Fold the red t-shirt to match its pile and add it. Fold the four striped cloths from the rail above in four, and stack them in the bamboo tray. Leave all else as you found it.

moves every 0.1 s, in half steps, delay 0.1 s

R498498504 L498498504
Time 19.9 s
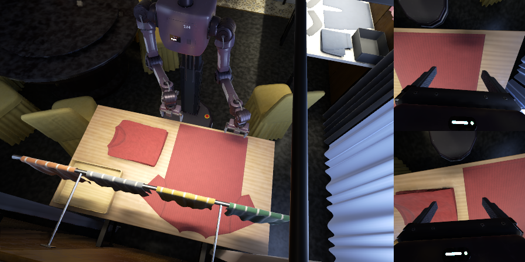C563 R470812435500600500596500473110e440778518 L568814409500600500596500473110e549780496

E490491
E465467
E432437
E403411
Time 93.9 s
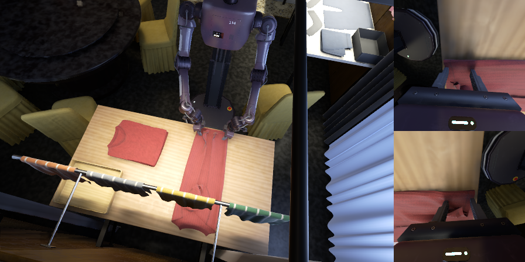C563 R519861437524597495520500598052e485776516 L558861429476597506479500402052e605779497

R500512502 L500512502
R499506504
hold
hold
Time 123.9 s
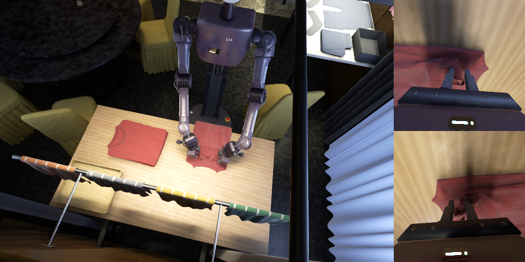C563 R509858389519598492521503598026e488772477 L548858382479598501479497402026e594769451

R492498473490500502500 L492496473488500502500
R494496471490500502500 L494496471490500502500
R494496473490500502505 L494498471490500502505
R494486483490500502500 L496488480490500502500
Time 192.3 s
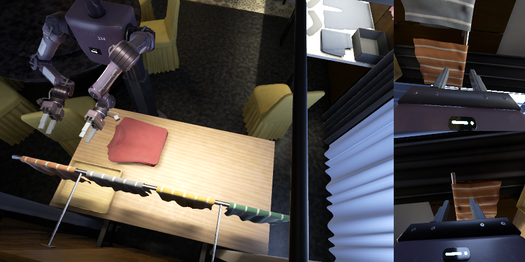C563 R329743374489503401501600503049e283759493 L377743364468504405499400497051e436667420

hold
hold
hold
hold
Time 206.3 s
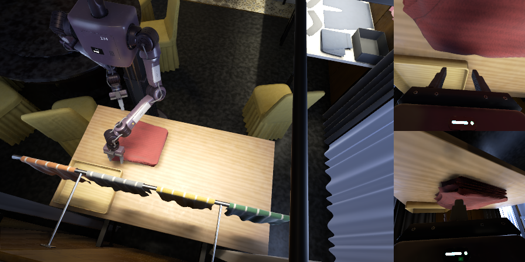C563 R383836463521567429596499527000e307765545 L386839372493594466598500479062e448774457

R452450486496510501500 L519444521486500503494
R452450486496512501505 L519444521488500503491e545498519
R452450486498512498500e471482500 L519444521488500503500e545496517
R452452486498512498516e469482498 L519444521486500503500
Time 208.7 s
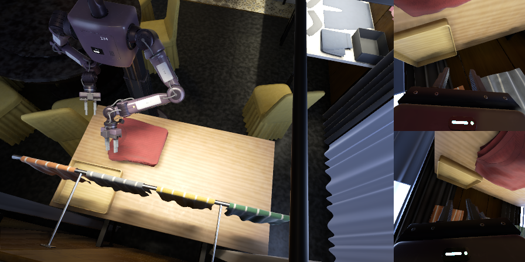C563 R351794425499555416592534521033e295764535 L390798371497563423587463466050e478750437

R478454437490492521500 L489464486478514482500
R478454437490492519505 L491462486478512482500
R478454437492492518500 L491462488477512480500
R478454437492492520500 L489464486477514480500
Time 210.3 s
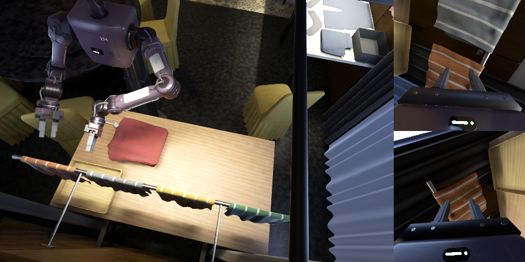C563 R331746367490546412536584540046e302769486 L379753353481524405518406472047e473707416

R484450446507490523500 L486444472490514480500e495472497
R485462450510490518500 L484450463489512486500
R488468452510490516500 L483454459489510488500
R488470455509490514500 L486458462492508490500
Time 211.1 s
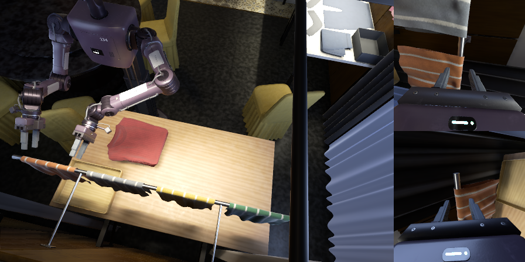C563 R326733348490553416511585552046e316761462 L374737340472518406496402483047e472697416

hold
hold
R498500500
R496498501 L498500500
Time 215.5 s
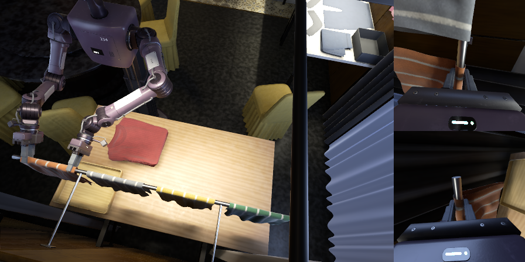C563 R324741335489553416511585552021e311756458 L371740325472517405497402483021e464700413

hold
hold
R501500506 L501498504
R502498508 L502498508
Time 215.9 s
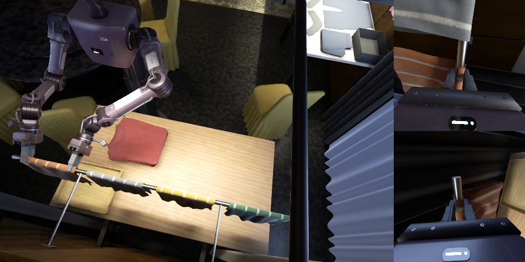C563 R324741335489553416511585552021e311756458 L371740325472517405497402483021e464700413

R503496512 L503496512
R503494514 L503496514
R503492516 L501496516
R503492516 L501496516
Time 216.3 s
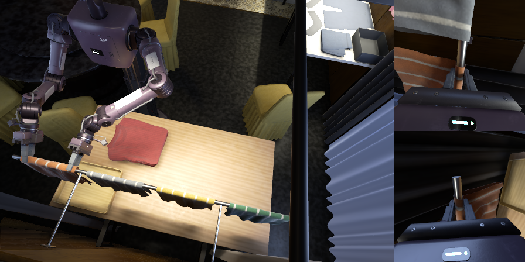C563 R324740336489553416511585552021e312757459 L372740326472517405497402483020e465699414

R503494514 L503496514
R501496512 L503496512
R501496512 L503496512
R503496512 L503496512
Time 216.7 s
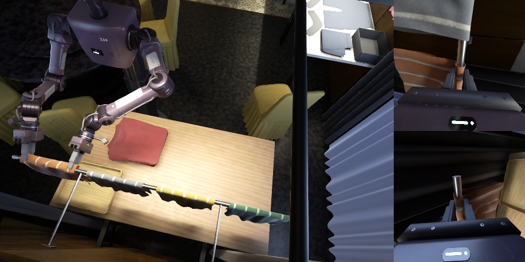C563 R324739338489553416511585552021e312757459 L372739328472517405497402483020e466699414

R503496512500500500497 L503496512500500500497
R502496508 L500498510
R499496506 L499498506
R501494506500500500497 L501498506
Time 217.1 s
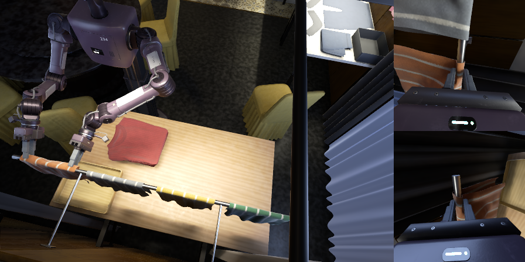C563 R325739340489553416511585552019e312758460 L372739330472517405497402483019e467699414

R502494508 L502498508
R502494510500500500497 L502496510500500500497
R500494510 L503496512
R500494510500500500497 L503496512500500500497
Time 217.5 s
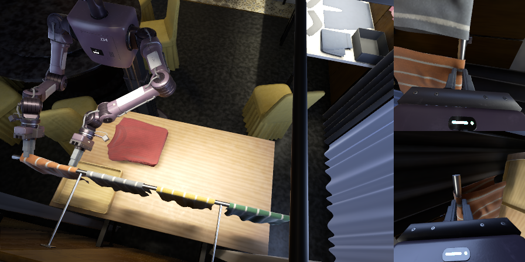C563 R325738341489553416511585552013e312758460 L373739331472518406497402483014e468699415

hold
R501498504500500500497 L501498504500500500497
hold
L500498502500500500497
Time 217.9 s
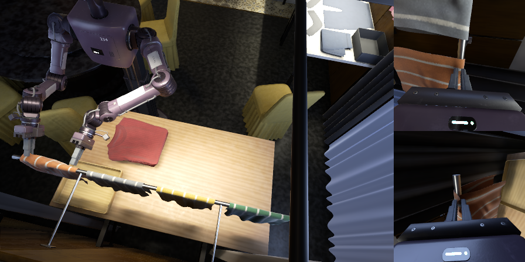C563 R325737341489553416511585552009e313758460 L373739332472518406497402482006e469699415

hold
hold
hold
hold
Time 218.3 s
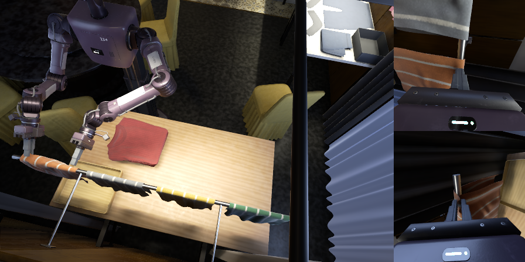C563 R325737341489553416511585552009e313758460 L373739332472518406497402482000e469699415

hold
hold
hold
hold
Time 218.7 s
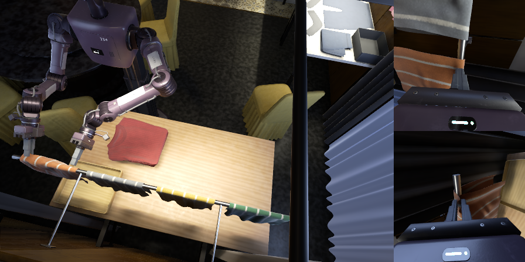C563 R325737341489553416511585552009e313758460 L373739332472518406497402482000e469699415

hold
hold
hold
hold
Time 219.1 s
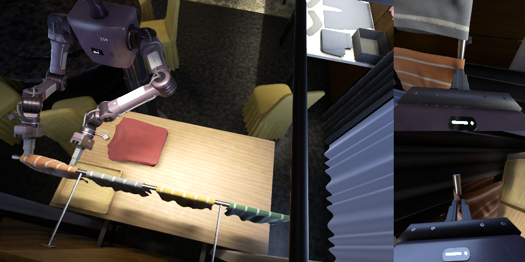C563 R325737341489553416511585552009e313758460 L373739332472518406497402482000e469699415

hold
hold
hold
hold
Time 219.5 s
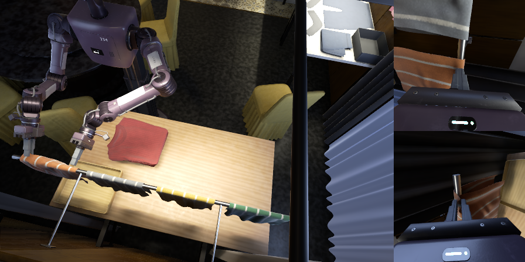C563 R325737341489553416511585552009e313758460 L373739332472518406497402482000e469699415

hold
hold
hold
R499498504500500500495 L499498504496500501520
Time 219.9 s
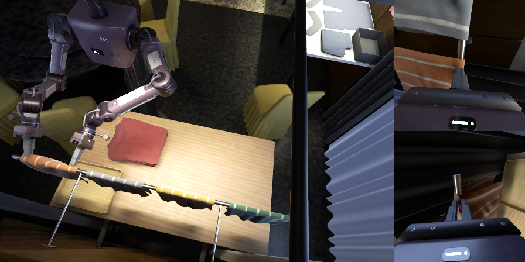C563 R325737341489553416511585552009e313758460 L373739332472518406497402482000e469699415

R499498504500500500495 L499498504490500502540
R500498502500500500495 L499500504488500501540
L501500504486498503540
L498500502486500503540
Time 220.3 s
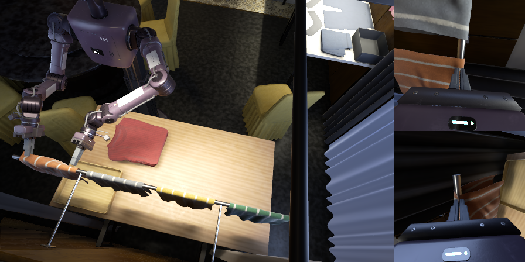C563 R325737341489553416511585552003e313758460 L373739332472511404498401489009e467698414

R499498504 L498500502488500503528
L500500502492500502500
L499498496
L497498484
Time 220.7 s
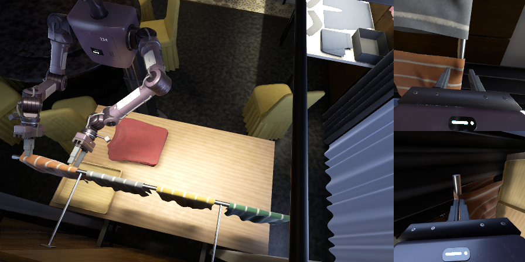C563 R325737341489553416511585552003e313758460 L373739332472504404499400496045e463695413

L495500475
L494500471
L495500475500500500497
L497500486
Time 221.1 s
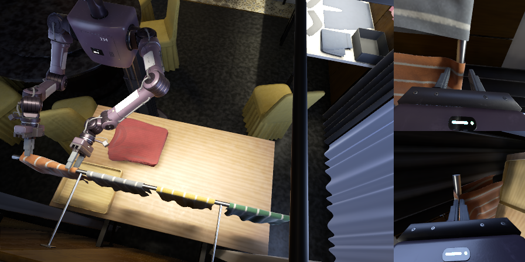C563 R325737341489553416511585552003e313758460 L371739325472504404499400497045e461697413

hold
R501498504
hold
hold
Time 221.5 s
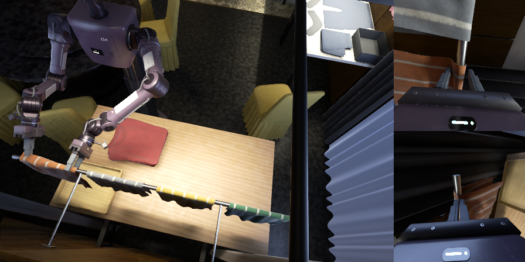C563 R325737341489553416511585552003e313758460 L371740324472504404499400497042e460698412

hold
hold
L501498504
R501496506 L501496506
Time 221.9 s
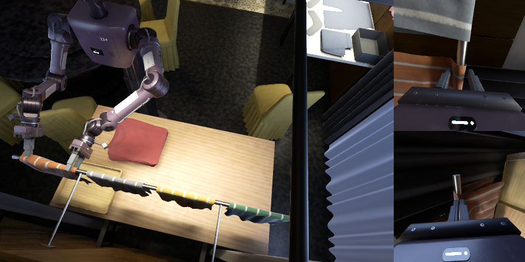C563 R325737341489553416511585552003e313758460 L371740324472504404499400497042e460698412

hold
hold
hold
hold
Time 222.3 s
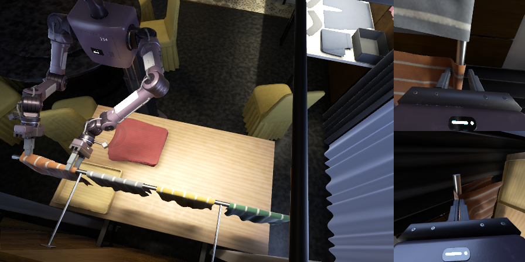C563 R325737342489553416511585552003e313758460 L371739325472504404499400497042e460698412

L501498504500500500497
hold
hold
hold
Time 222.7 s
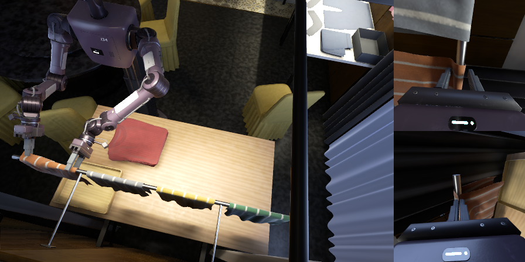C563 R325737342489553416511585552003e313758460 L371739325472504404499400496042e460698412

hold
L500498502500500500497
hold
L501498504500500500497
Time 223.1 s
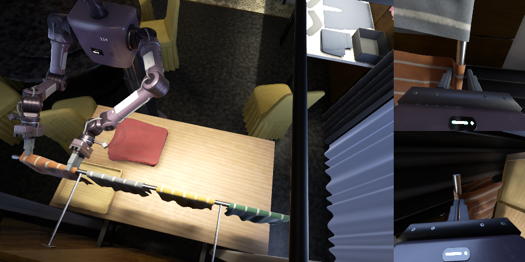C563 R325737342489553416511585552003e313758460 L371739324472504404499400496036e461698412

hold
L498498502498500500497
hold
L501498504500500500497
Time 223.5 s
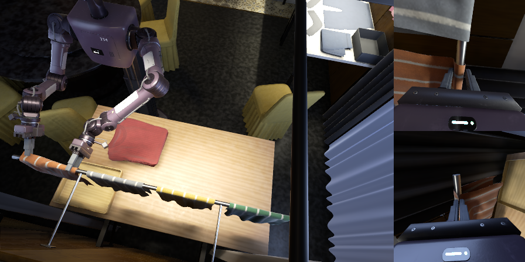C563 R325737342489553416511585552003e313758460 L371739324472503404500400497030e460698412

L501498504
L501498504500500500497
hold
L500498502500500500497
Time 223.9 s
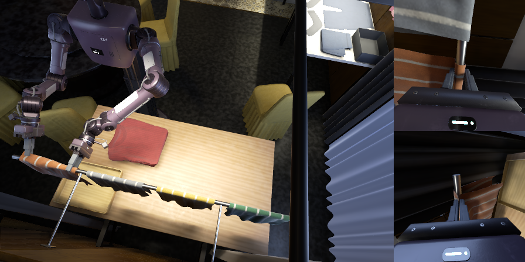C563 R325737342489553416511585552003e313758460 L371739325472504404499400497024e460698412

hold
L500496502500500500497
hold
hold
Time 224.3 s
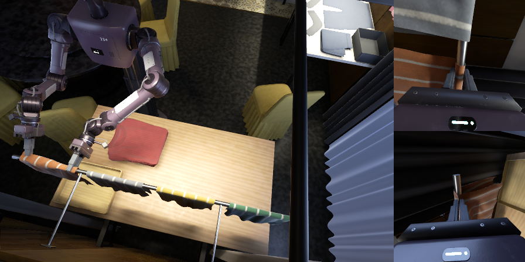C563 R325737342489553416511585552003e313758460 L371740325472504404499400496021e460698412

hold
hold
hold
L501496506
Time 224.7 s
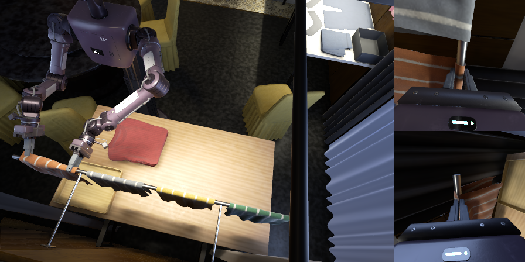C563 R325737342489553416511585552003e313758460 L371740325472504404499400496021e461698412

L502496510
R501498504 L503496512
L501496516
L502496518
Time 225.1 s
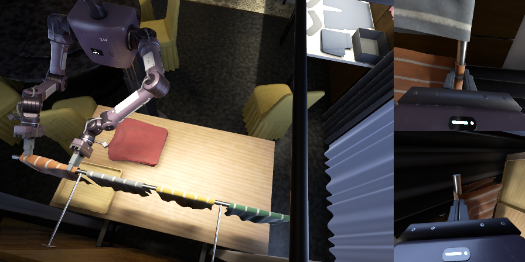C563 R325737341489553416511585552003e313758460 L371740325472504404499400496020e461698413

L504496518
L503496516e494492499
L503496514e494494499
Le496502499
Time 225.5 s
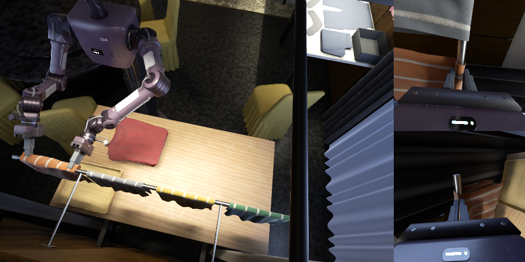C563 R325737342489553416511585552003e313758460 L372739328472504404499400496020e462696413

hold
L500496502498500500497
hold
hold
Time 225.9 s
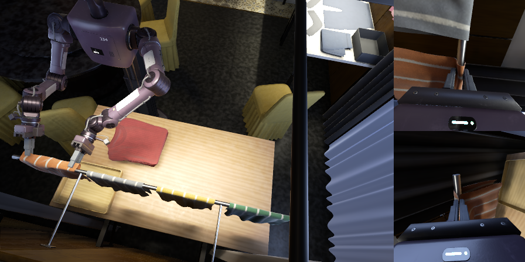C563 R325737342489553416511585552003e313758460 L372739329472504404499400496019e462696413

hold
L500496500500500500497
hold
L500496498498500500497
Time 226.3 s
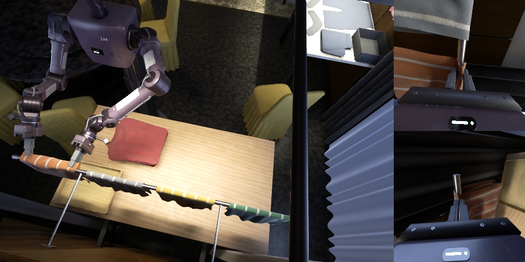C563 R325737342489553416511585552003e313758460 L372739329472504404499400496016e462696413

hold
L499496494498500500497
hold
L499496494500500500497
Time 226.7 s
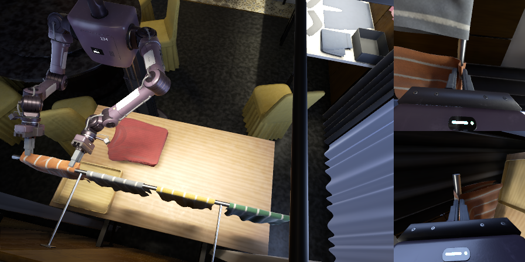C563 R325737342489553416511585552003e313758460 L372739330472504404500400496012e462696413

hold
L500496492498500500497
hold
L500500490498500498497
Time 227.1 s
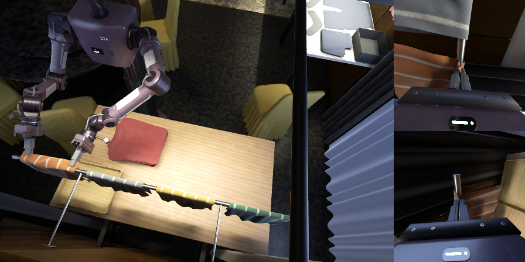C563 R325737342489553416511585552003e313758460 L372739330472504404500400496003e462696413

hold
hold
L500500490500500500507
hold
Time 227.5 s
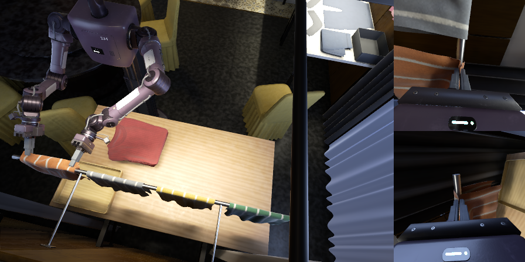C563 R325737342489553416511585552003e313758460 L372739330472503404499400497002e461696413

hold
hold
hold
hold
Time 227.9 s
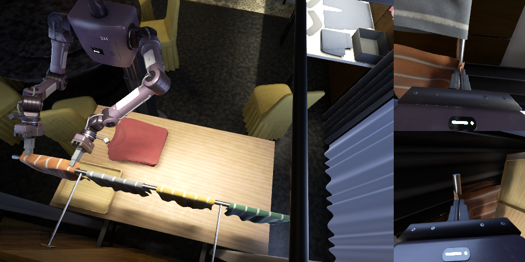C563 R325737342489553416511585552003e313758460 L372739330472503404500400497003e462696413

hold
hold
hold
hold
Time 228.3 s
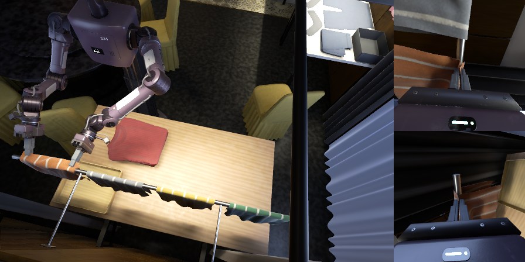C563 R325737342489553416511585552003e313758460 L372739330472503404500400497003e462696413

hold
hold
hold
hold
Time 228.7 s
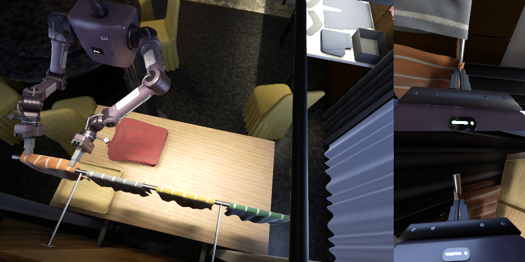C563 R325737342489553416511585552003e313758460 L372739330472503404500400497003e462696413

L500502492500500500490
L501502494
L501502496
L502500498
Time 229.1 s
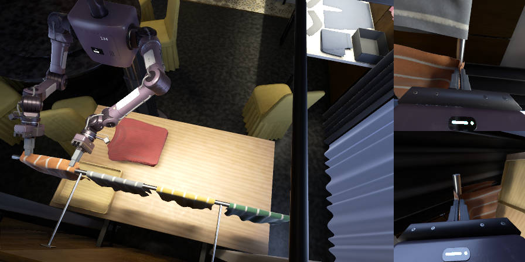C563 R325737342489553416511585552003e313758460 L372739330472503404500400497002e462696413

hold
L502500500
L502500502
L503502503
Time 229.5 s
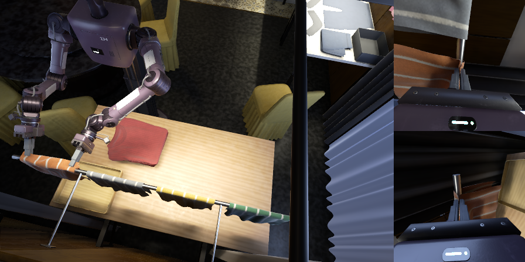C563 R325737342489553416511585552003e313758460 L372739330472503404500400497002e462696413

L504502507
L502500510
R501498504
hold
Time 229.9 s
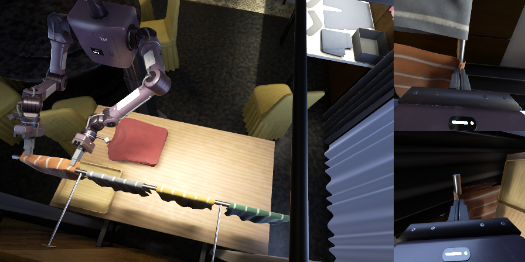C563 R325737342489553416511585552003e313758460 L373739331472503404500400497002e462695413

hold
hold
hold
hold
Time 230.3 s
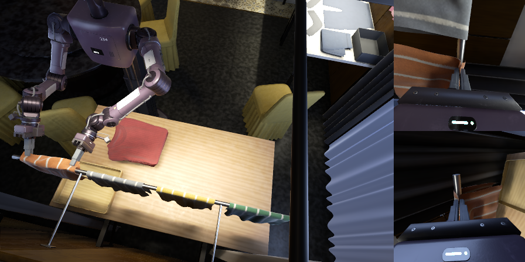C563 R325737342489553416511585552003e313758460 L373739331472503404500400497002e463695413

hold
hold
hold
hold
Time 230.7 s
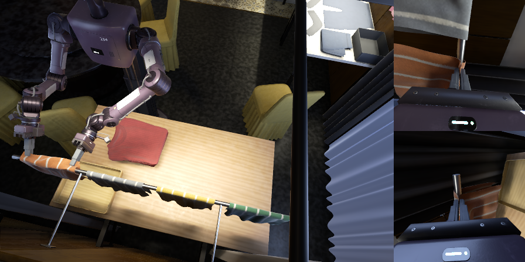C563 R325737342489553416511585552003e313758460 L373739331472503404500400497002e463695413

R503488514498500500500 L503486516506500499500
R505478525496500501500 L506472527512500497500
R507472531494500501500 L509464531514498497500
R507470533494500501500 L507462533514500497500
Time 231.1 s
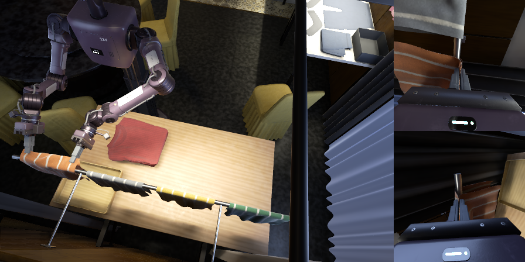C563 R326734345489551415511586550003e313759461 L373735334472509404498400491002e467696415

R507464533496500501500 L508458535512500497500
R508458535496500501500 L506454536512500497500
R508452535496500501500 L506454536512500497500
R506452536496500501500 L508452535512500497500e504518501
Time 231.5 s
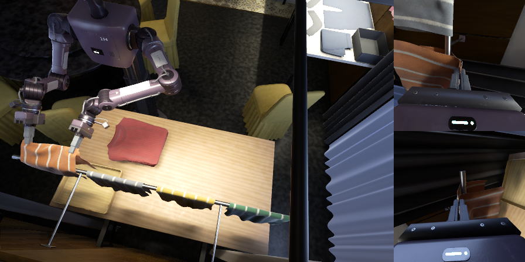C563 R328726352489548413510588547003e314761462 L375726342472519406496402482002e475700417

R506450538496500501500 L508452537512500497500e495514495
R506450540496500501500 L508450539511498496500e479510490
R508450539494500501500 L506452540511498496500
R506454540494500501500 L504454540512500497500
